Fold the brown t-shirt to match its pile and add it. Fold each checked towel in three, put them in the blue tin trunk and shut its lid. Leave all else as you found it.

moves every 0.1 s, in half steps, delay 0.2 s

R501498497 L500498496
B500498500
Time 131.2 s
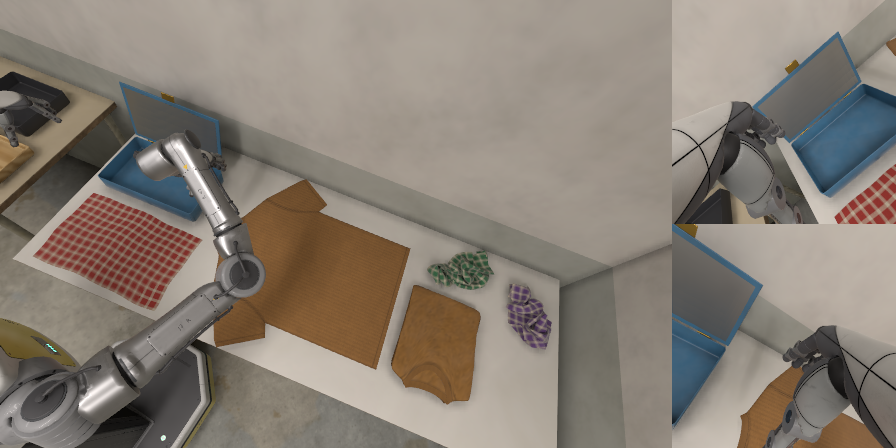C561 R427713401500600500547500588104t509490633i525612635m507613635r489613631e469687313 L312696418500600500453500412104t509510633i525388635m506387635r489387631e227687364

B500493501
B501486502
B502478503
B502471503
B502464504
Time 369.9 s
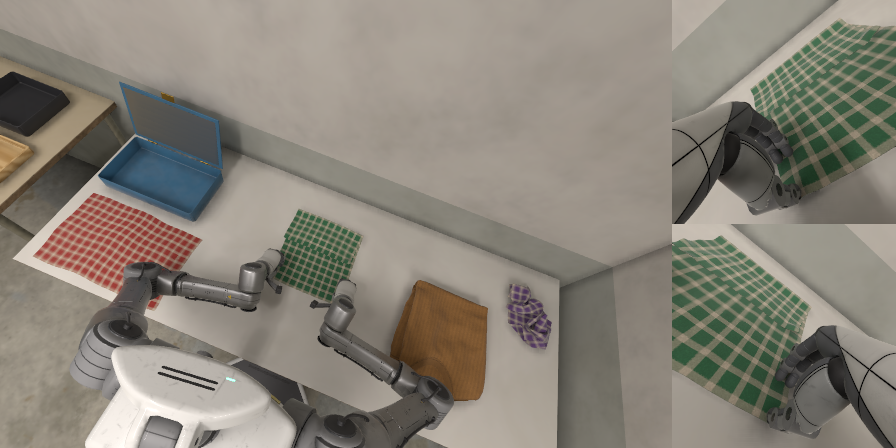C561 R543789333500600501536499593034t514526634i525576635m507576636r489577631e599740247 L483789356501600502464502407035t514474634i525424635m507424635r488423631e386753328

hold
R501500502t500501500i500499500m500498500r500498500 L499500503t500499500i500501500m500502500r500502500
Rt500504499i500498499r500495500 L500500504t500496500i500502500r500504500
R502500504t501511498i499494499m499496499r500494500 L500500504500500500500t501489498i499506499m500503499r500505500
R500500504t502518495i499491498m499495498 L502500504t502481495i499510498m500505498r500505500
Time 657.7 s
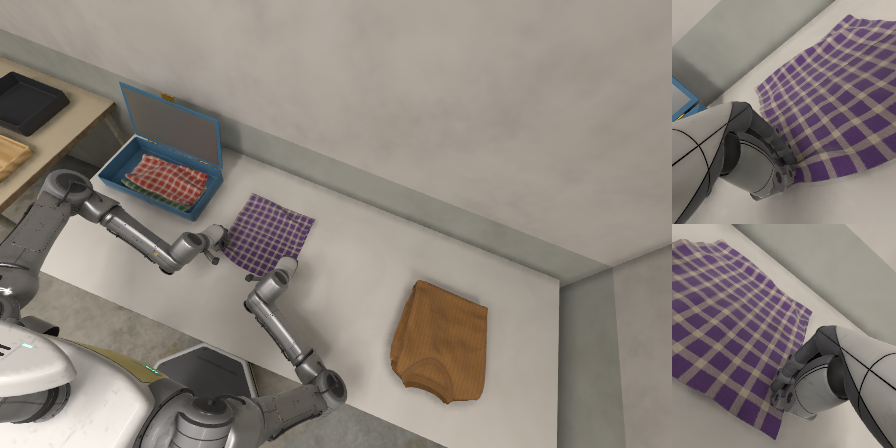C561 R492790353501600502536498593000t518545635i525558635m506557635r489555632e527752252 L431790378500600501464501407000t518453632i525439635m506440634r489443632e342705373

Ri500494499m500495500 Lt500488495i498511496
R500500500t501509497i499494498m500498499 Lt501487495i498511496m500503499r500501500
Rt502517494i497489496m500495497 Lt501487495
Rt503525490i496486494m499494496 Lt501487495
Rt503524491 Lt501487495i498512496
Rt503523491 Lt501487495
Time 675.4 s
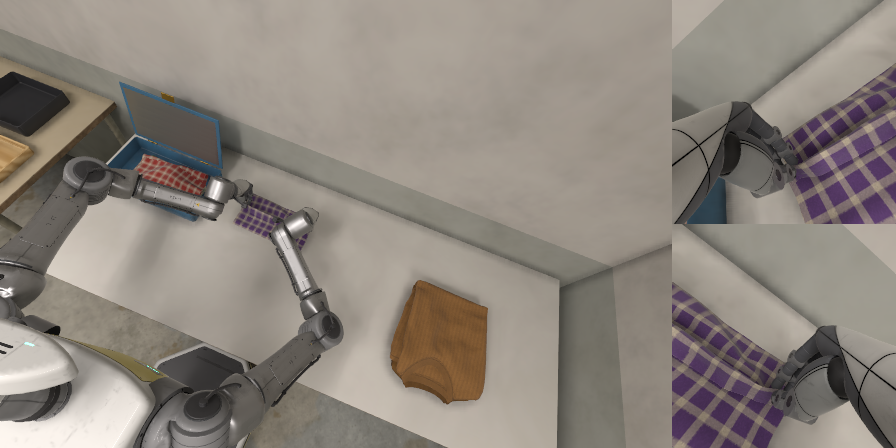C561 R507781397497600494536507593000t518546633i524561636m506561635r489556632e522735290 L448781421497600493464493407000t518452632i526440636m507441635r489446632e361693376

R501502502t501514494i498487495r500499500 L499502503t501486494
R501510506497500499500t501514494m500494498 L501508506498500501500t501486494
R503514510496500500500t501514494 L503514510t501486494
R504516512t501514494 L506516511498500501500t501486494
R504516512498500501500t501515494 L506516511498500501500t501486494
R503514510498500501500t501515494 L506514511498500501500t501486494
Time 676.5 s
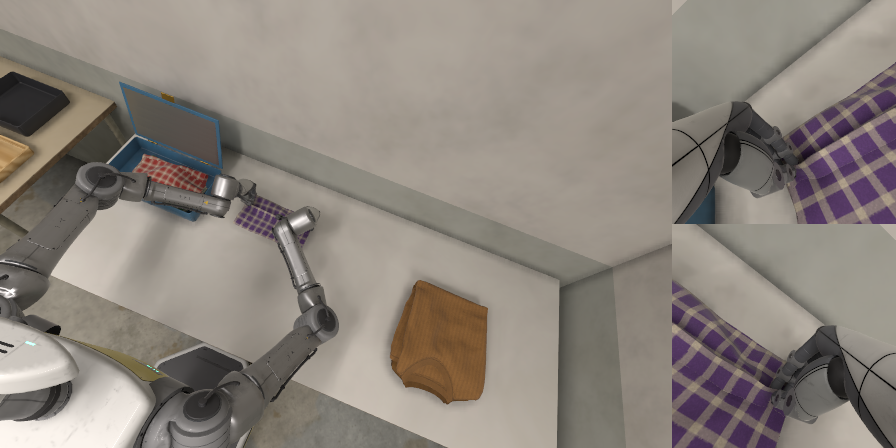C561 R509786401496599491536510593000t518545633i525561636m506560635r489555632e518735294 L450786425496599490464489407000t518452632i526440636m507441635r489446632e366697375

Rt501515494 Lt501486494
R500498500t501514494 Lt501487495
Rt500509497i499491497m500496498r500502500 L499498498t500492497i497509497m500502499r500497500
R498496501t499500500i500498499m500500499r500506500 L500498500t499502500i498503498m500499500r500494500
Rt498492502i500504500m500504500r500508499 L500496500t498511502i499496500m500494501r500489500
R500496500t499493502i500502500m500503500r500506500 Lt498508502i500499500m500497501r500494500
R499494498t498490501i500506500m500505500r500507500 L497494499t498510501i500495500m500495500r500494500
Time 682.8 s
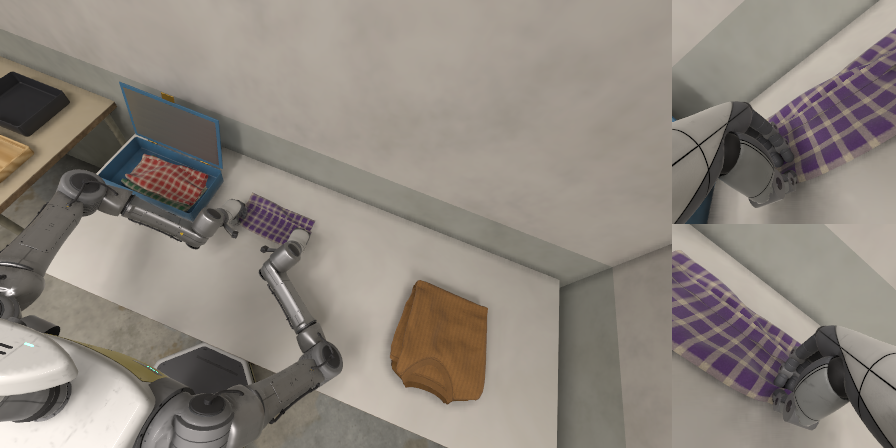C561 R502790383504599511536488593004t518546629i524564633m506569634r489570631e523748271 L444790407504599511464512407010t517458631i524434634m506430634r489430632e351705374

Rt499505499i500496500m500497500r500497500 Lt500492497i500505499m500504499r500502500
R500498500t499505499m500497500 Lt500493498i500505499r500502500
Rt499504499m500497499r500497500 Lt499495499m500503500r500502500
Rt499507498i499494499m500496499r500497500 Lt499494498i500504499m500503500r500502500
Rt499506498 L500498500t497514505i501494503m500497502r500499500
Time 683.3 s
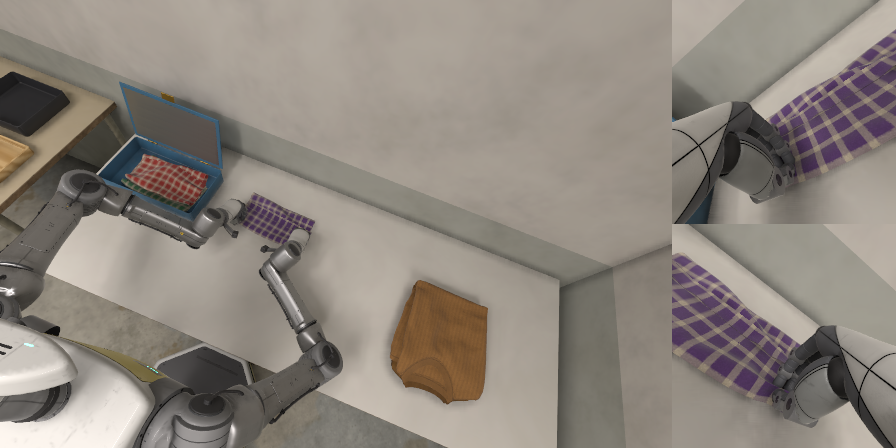C561 R502790383504599511536488593002t518547630i524563634m506567634r489566631e523748271 L444790407504599511464512407000t519451629i524439633m506434633r489434632e351705374

Rt499505498r500498500 Lt497512504i500494502r500499500
Rt499504499i500496499r500498500 Lt498503502i500499501m500499501r500502500
Rt500506498i500495498m500497499 Lt501489497i499507498m500504499r500504500
Rt500511496i500493497m500495499 Lt501482494i499511497m500506498
Rt500512495i499492497 Lt501485494i499509497m500506498
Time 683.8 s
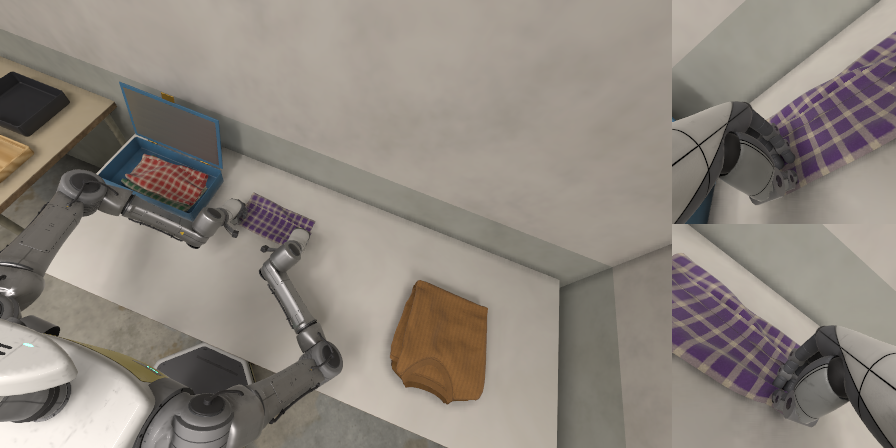C561 R502790383504599511536488593002t518546631i524562634m507565634r489562631e523748271 L444789407504599511464512407007t517458633i524435635m506433635r489436632e351705374

Rt500512495 Lt500489496r500502500
R500500500t500512495i499491497m499495498r500499500 Lt500490495i499508497m500503499
Rt500512495 Lt500490496r500502500
Rt500513495m500494498 Lt500490496i499509497m500502500
Rt500513495 Lt500490496
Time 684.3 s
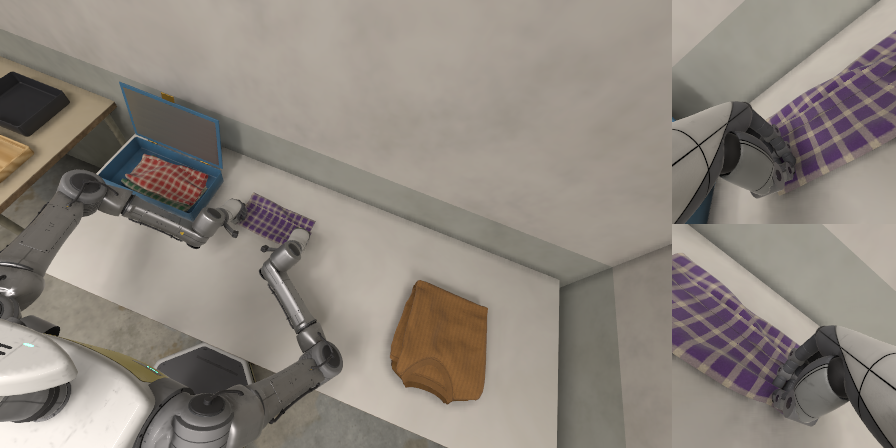C561 R502790383504599511536488593001t518547631i524562634m506565635r489561631e523748271 L444790407504599511464512407000t519449630i525439634m506440633r489439632e351705374

Rt501513495 Lt500490496r500501500
Rt501513495i498490497r500499500 Lt500489495m500502499r500502500
Rt501513495 Lt500489495i498510496
Rt501513495 Lt500489495
Rt501514494m499494498 Lt500489495
R499500498t501514494 L500496500t500489495
R500490500t501514494r500499500 L500488500t500489495
R501480502t501514494 L500478500t500489495
R500472504t501515494i499489496m500494498 L501472502t500489495
R500470504t501515494 L500472504t498509504i500498501m500497503r500502500
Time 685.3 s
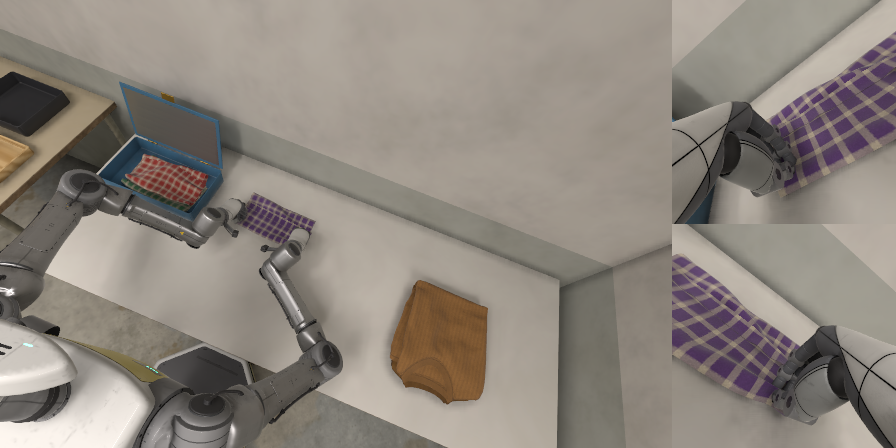C561 R502789383504599511536488593000t518546632i524562635m506564635r489559631e523748271 L444789408504599511464512407000t519448631i525439634m506442633r489442632e351705374

R502470504t501515494 L500472504t499506504i500502501m500500503r500506500e503476505
R503470505t501515494m500493497 L500470504m500501502r500502500
R504470507t501515494r500499500 L503470505i500504500m500505500
R502470508t501515494 L504470507i500505500
R501474506t501515494i498488496 L501476506t500495498i500502499m500501499
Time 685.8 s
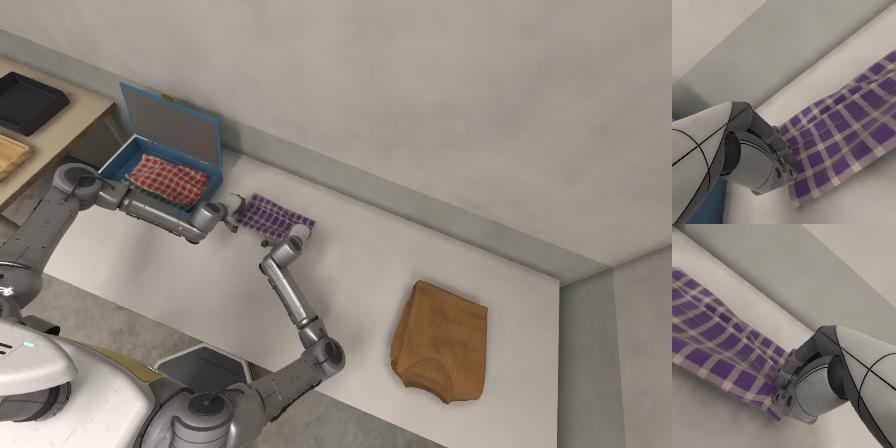C561 R503782385504599511536488593000t518546632i525562635m506564635r489559631e525745273 L445782409504599511464512407000t518455634i525440635m506441636r489446632e351700375

Rt501515493 L499486503t501486495i499507497m500503498
R500494500t501516493 Lt502480492i498509496m500505498
Rt501516493 Lt501490497i499505498m500503499
R499498498t501516493 Lt500498499i499502499m500501500
Rt501516493m500493497 L500496496t500499500i499502500m500499500
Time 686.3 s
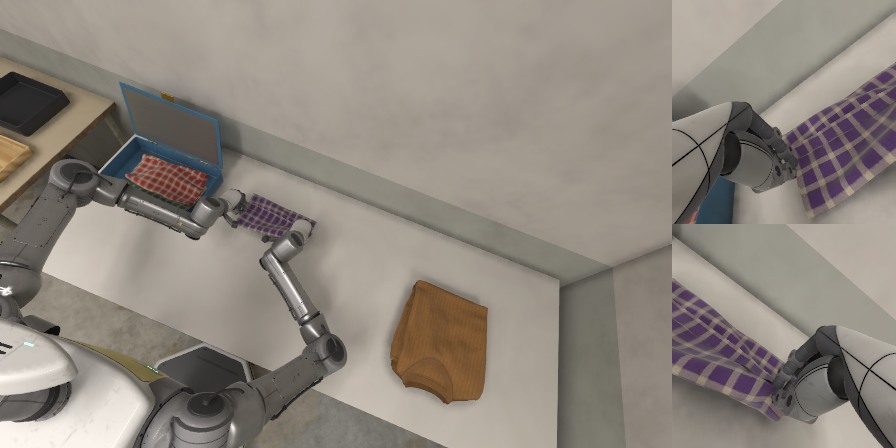C561 R503777387504599511536488593000t518546632i524562635m506563635r489558631e526743275 L445777410504599511464512407000t518451634i526442635m506444635r489445632e351697376

Rt501516493 L503492487505500497500t500502500i499500500m500498500r500498500
Rt501516493 L507488478509500495500t499504500r500497500
Rt501516493 L510488472512500496500t499508500i500496500m500495500r500493500
Rt501516493 L514490470512500496500t499504500i500500499m500498500r500498500
Rt501516493 L517494471511500494500t499505500i500497500m500496500r500496500
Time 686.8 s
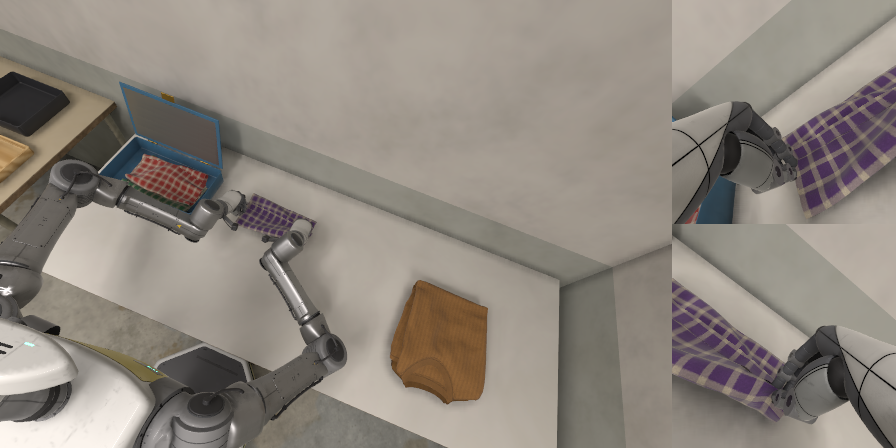C561 R503777387504599511536488593000t518546632i524562635m507563635r489558631e526743275 L446776408506599515465516408000t518454634i525441636m506443635r489443632e350698375

Rt501516493 L518496473512500494500
Rt501516493 L518496475513500495500t499505500i500495500m500494500r500494500e521518496
Rt501516493 L520498474515500494500t500502500i500498500m500498500r500498500e525516496
Rt501516493 L526502471517500494500t499504500i500495500m500495500r500495500
Rt501516493 L527506470517500494500i500498500m500498500r500498500
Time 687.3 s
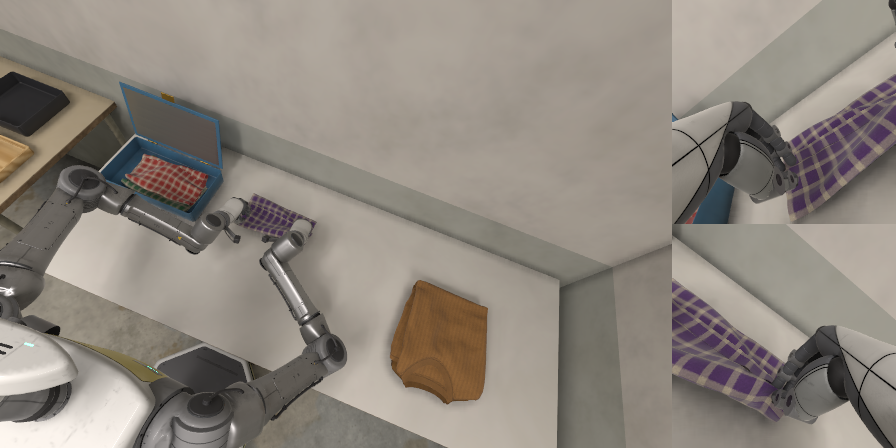C561 R503777387504599511536488593000t518546632i524562635m507563635r489558631e526743275 L451774402510596525466527410008t517461634i525438635m506438635r489437632e353702374

Rt501516493 L532510470517500494500t499505500i500495500m500495500r500495500
Rt501516493 L534512471519500493500t500502500i500498500m500498500r500498500
Rt501516493 L533514472519500493500t499504500i500495500m500496500r500496500e541536483
Rt501516493 L527514477517500494500t500502500i500498500m500498500r500498500e537528485
Rt501516493 L522512486513500495500t499505500i500495500m500495500r500495500
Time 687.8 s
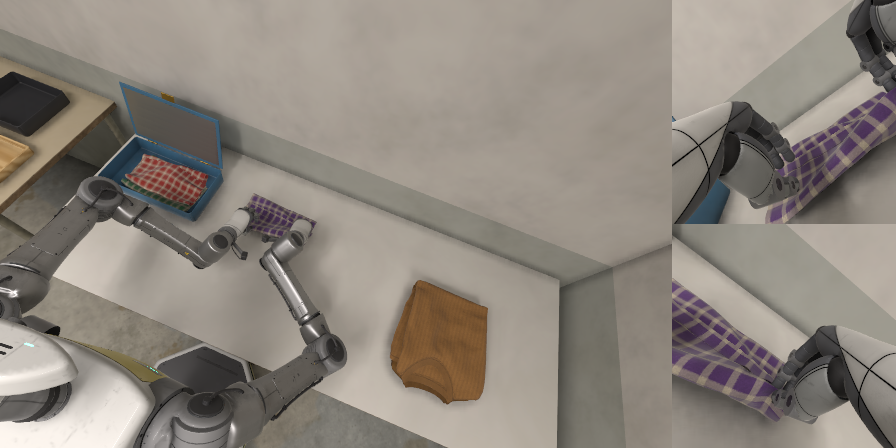C561 R503777387504599511536488593000t518546632i524562635m507563635r489558631e526743275 L459776395516590540468543416019t516467634i525432635m507432635r489431632e362711372

Rt501516493 L518514491512500496500t500502500i500498500m500498500r500498500
Rt501516493 L517516494509500495500t499505500i500496500m500495500r500496500
Rt501516493 L514514497507500496500t500502500i500499500m500498500r500498500
Rt501516493 L512514501505500497500t499505500i500495500m500495500r500495500
Rt501516493 L508514503505500497500t499507500i500493500m500494500r500493500
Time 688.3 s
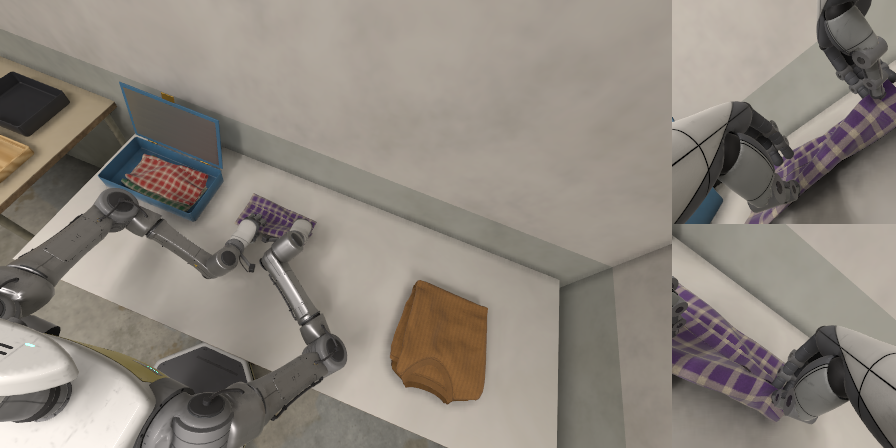C561 R503777387504599511536488593000t518546632i524562635m507563635r489558631e526743275 L466780392520584551470554422028t515471634i525427635m507427635r489427632e370718368

Rt501516493 L504508503t498510500i500490500m500491500r500491500
Rt501516493 Lt498509500i500491500m500491500r500491500
Rt501516493
Rt501516493
Rt501516493
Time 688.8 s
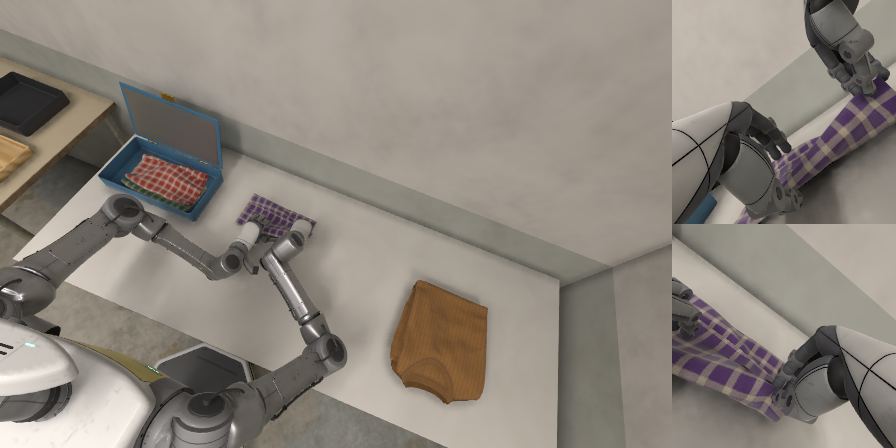C561 R503777387504599511536488593000t518546632i524562635m507563635r489558631e526743275 L468783393521582554471558424049t513482634i525416635m507416635r489416632e372721366

Rt501516493 L492488502493500504500t500501500
Rt501516493 L480474508483500506500e479464520
Rt501516493 L472468515478500509500e468452525
Rt501516493 L465472516476500510500e465454523
Rt501516493 L464482517475500508500e463460519
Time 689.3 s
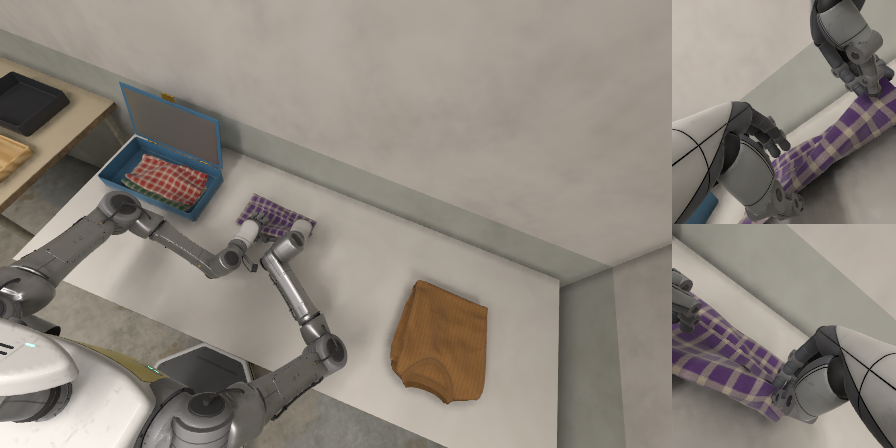C561 R504777387504599511536488593000t518546632i524562635m507563635r489558631e526743275 L466781394519585549470552420055t513485634i525414635m507413635r489413632e370717368

Rt501516493 L464490521477500507500
Rt501516493 L462498526476500510500
Rt501516493 L460500532476500510500
Rt501516493 L462500531478500509500e470466511
Rt501516493 L467502528480500506500e475470508
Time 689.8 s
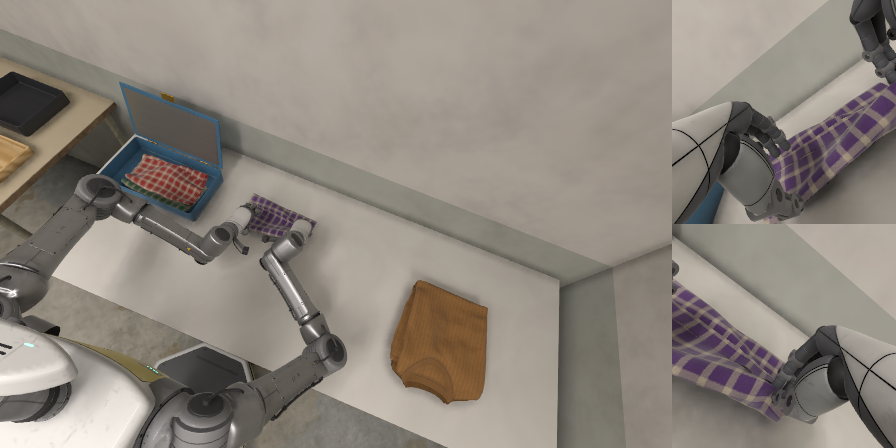C561 R503777387504599511536488593000t518546632i524562635m507563635r489558631e526743275 L457778399511595529466531411055t513485634i525414635m507413635r489413632e360707373

Rt501516493 L473506523483500506500
Rt501516493 L481514519485500506500
Rt501516493 L486522516487500505500
Rt501516493 L488528511491500505500
Rt501516493 L492528506495500503500
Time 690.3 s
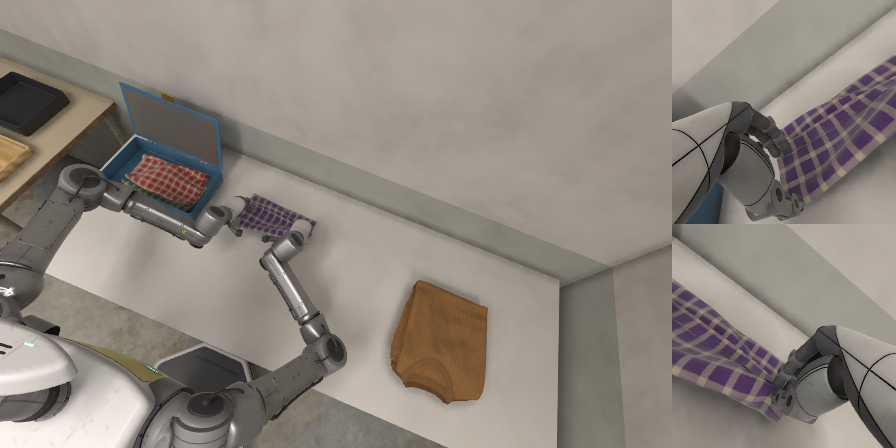C561 R503777387504599511536488593000t518546632i524562635m507563635r489558631e526743275 L449780405505599511464512407055t513485634i525414635m507413635r489413632e354700375

Rt501516493 L496526500
Rt501516493 L499524498
Rt501516493 L499522498e512514496
Rt501516493 L499516498
Rt501516493
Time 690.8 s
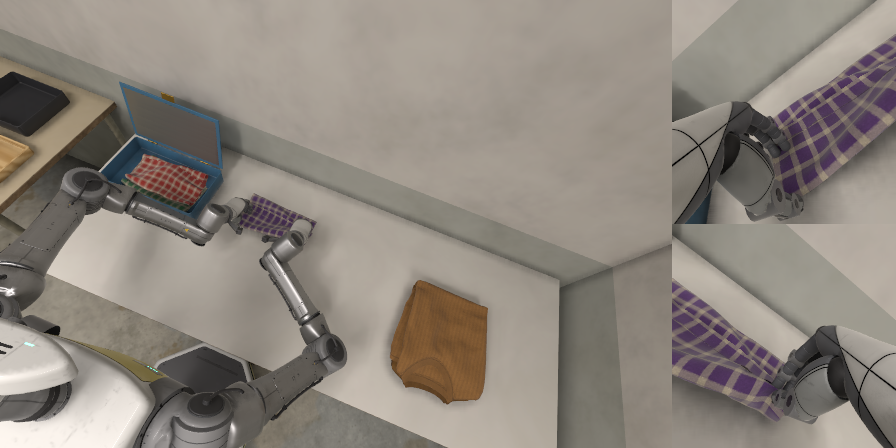C561 R503777387504599511536488593000t518546632i524562635m507563635r489558631e526743275 L447788407503600506464507407055t513485634i525414635m507413635r489413632e354704374

Rt501516493 Lt500499500
Rt501516493
Rt501516493 Lr500501500
Rt501516493 Lr500503500
Rt501516493 L500502500t500493499i500503500m500501500r500506500
Rt501516493 L502502504t501486499i500507500m500503500
Rt501516493 L502502504t502477496i499512499m500506499
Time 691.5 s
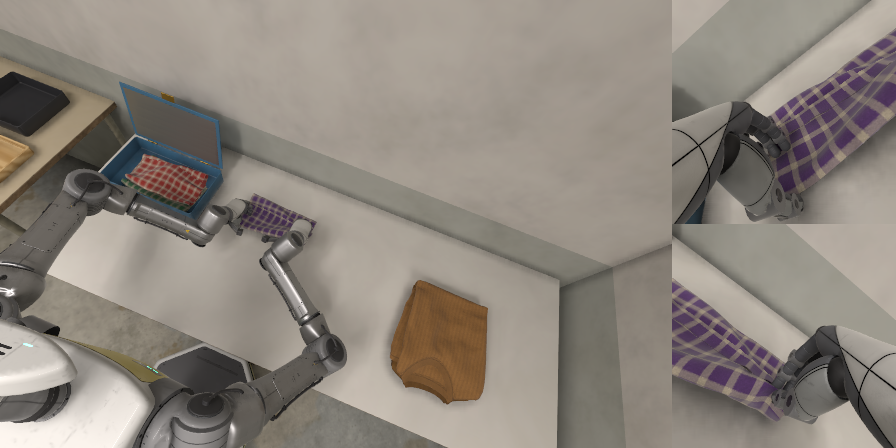C561 R503777387504599511536488593000t518546632i524562635m507563635r489558631e526743275 L447790407503600506464506407055t513485634i525414635m507413635r489414632e355704374

Rt501516493 L502502504t501480496i499511498m500507499r500503500
Rt501516493 Lt501480495i499513498m500510499r500505500
Rt501516493 L499498503t500486496i500510498m500509499r500506500
Rt501516493 Lt499492499m500507500r500506500
Rt501516493 L499498503t499496500i500505499m500505500r500507500
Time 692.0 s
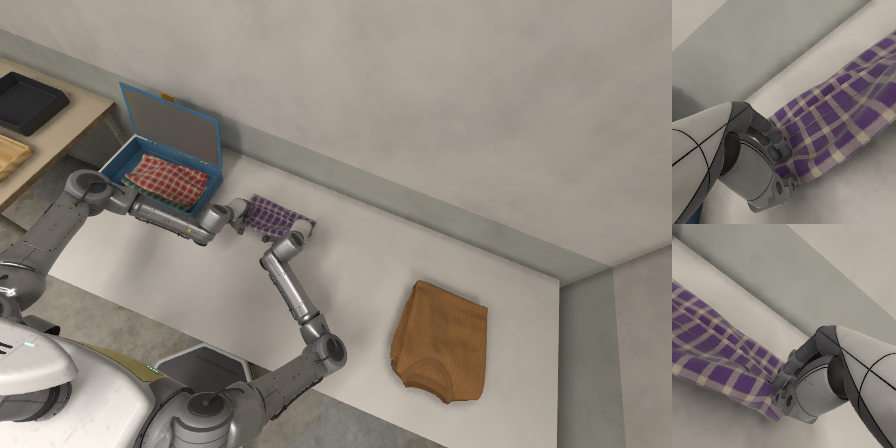C561 R503777387504599511536488593000t518546632i524562635m507563635r489558631e526743275 L448790408503600506464507407020t517461630i524428634m507421634r489421632e356705374

Rt501516493 L501498502t498502502i500502501r500506500
Rt501516493 L501498502t498502501m500503500r500505500
Rt501516493 L501500502t498504502r500504500
Rt501516493 Lt498502501i500501500m500502500r500504500
Rt501516493 L498500501t498503501
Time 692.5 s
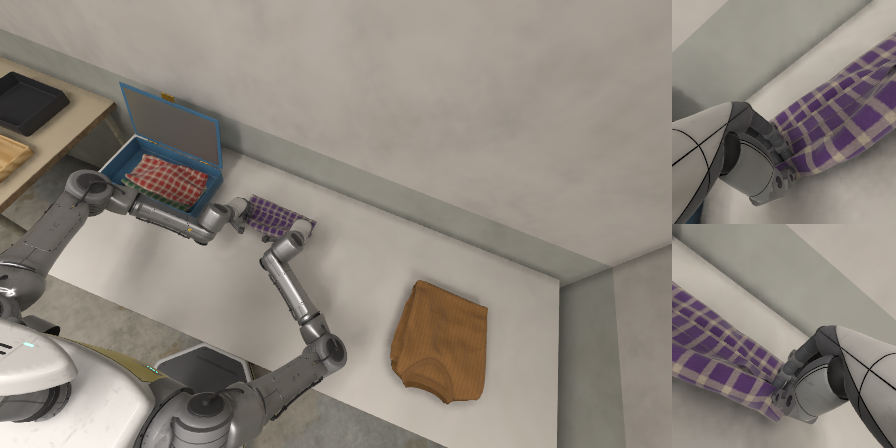C561 R503777387504599511536488593000t518546632i524562635m507563635r489558631e526743275 L448790409503600506464507407008t518456630i524434634m507430634r489431632e356705374

Rt501516493 L498498501t499495499i500504499m500503500
Rt501516493 Lt500493498i500505499m500503500r500501500
Rt501516493 L500500500t500489496i499507498m500504499r500501500
Rt501516493 L501500502t500487495i499509497m500505499r500502500
Rt501516493 Lt500488495
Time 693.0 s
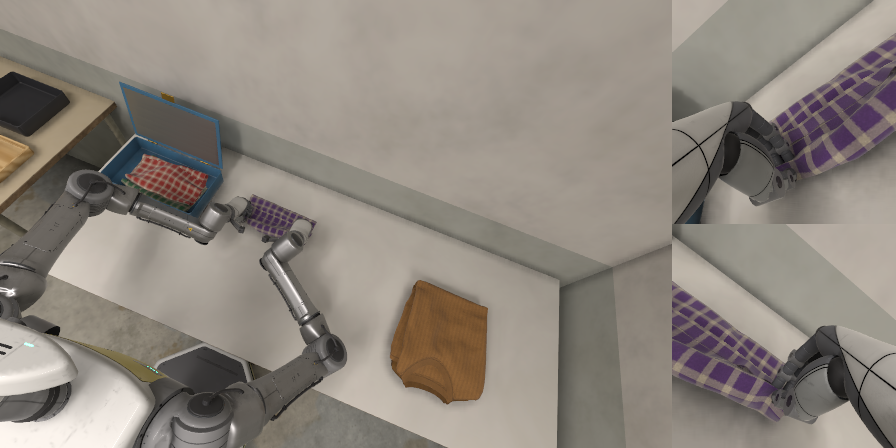C561 R503777387504599511536488593000t518546632i524562635m507563635r489558631e526743275 L449790410503600506464507407005t518456631i524436634m507433634r489435632e356705374

Rt501516493 Lt500488496i499508498r500502500
Rt501516493 Lt500487495m499504499
Rt501516493 Lt501486495i499510497m499505499r500502500
Rt501516493 Lt501485494i499511496r500503499
Rt501516493 L498500501t501484494m500506498
Rt501516493 Lt501484493
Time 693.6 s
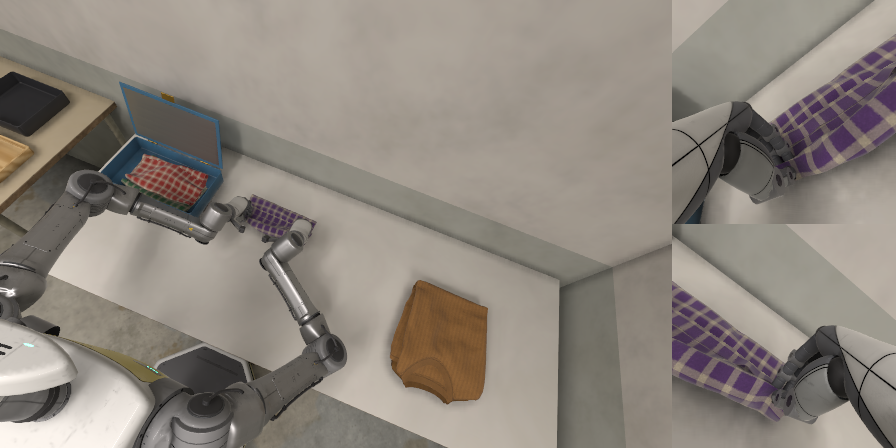C561 R503777387504599511536488593000t518546632i524562635m507563635r489558631e526743275 L449790410503600506464507407002t518455631i524437634m506436634r489437632e356705374

Rt501516493 Lt501484493
Rt501516493 Lt501484493i498512496r500502500
Rt501516493 Lt501484493
Rt501516493 Lt501484493m500506498
Rt501516493 Lt501483493
Rt501516493 Lt501483493
Rt501516493 Lt501483493m500506498
Rt501516493 Lt501483493i499513496r500502500
Rt501516493 L497498499t501483493
Rt501516493 L497488499t501482493i499513495m499507498
Rt501516493 L497478499t501481493r500502499
R499496498t501516493 L497472499t502481492i498513495
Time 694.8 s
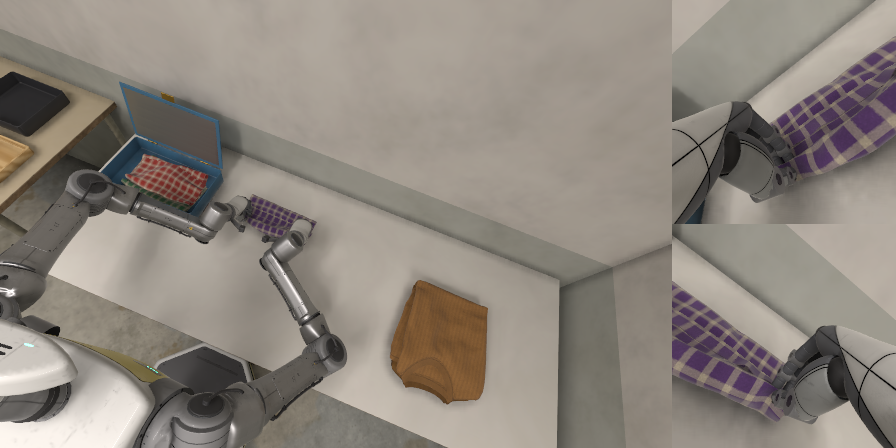C561 R503777387504599511536488593000t518546632i524562635m507563635r489558631e526743275 L449789410503600506464507407002t518455632i524438635m507437635r489440632e356705374

R499494498t501516493 L499470498t502481492m500508497r500503499
Rt501516493 L500472500t502481492i498514495e505482504
R500496500t501516493 L498474501t502481492e505482504
R500494500t501516493 L496476502502500499500t502480491e502486504
Rt501516493 L496476502t502480491e499486503
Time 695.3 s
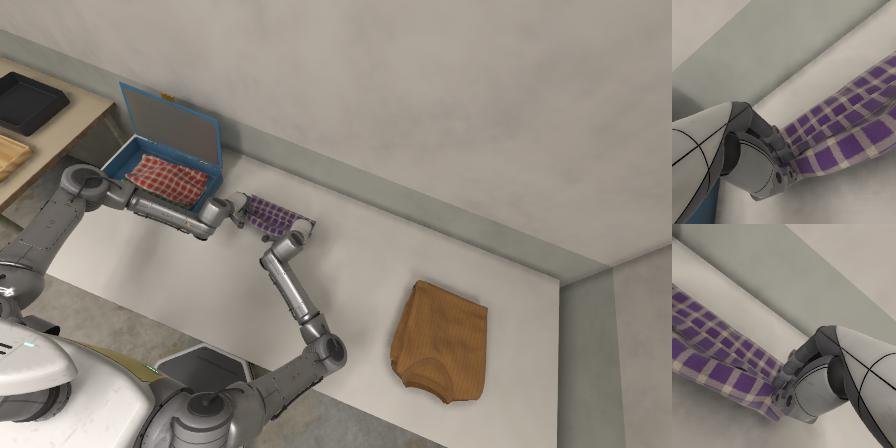C561 R503777387504599511536488593000t518546632i524562635m507563635r489558631e526743275 L449783411503600507464507407001t518455633i525438635m506437635r489441632e355701375

R498494501t501516493 L497476504502500499500t502480491i498514494
R498492501t501516493 L499476503502500499500t502480491
R500492500t501516493 L498478501504500498500t502480491
R500494500t501516493 L496482502t502480491
Rt501516493 L496490502503500501500t502480491m500508496
